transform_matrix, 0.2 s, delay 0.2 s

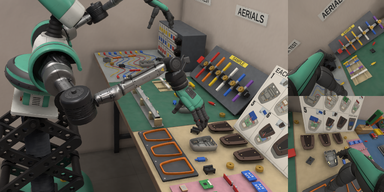R 528 -461 115, -1 25 -97, 69 -70 -19, 96, tips 15 -12 123, 21 106 124, 4 106 125, -13 107 122, -28 104 102. L 602 105 317, 0 0 -100, -100 0 0, 96, tips 15 12 123, 21 -106 124, 4 -106 125, -13 -107 122, -28 -104 102. Base. Camera 65 -1384 670, 27 86 -42, 96 -28 4
right matrix: 0.720 0.694 -0.007 0.528 0.673 -0.695 0.252 -0.461 0.171 -0.186 -0.968 0.115; gripper: 0.096; thumb: 0.015 -0.012 0.123; index: 0.021 0.106 0.124; middle: 0.004 0.106 0.125; ring: -0.013 0.107 0.122; little: -0.028 0.104 0.102
left matrix: 0.001 -1.000 -0.001 0.602 -1.000 -0.001 0.002 0.105 -0.002 0.001 -1.000 0.317; gripper: 0.096; thumb: 0.015 0.012 0.123; index: 0.021 -0.106 0.124; middle: 0.004 -0.106 0.125; ring: -0.013 -0.107 0.122; little: -0.028 -0.104 0.102
base: 0.000 0.000 0.000

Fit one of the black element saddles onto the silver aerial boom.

right matrix: 0.729 0.684 -0.029 0.566 0.680 -0.719 0.140 -0.419 0.075 -0.122 -0.990 0.089
left matrix: 0.001 -1.000 0.000 0.602 -1.000 -0.001 0.001 0.105 -0.001 0.000 -1.000 0.319
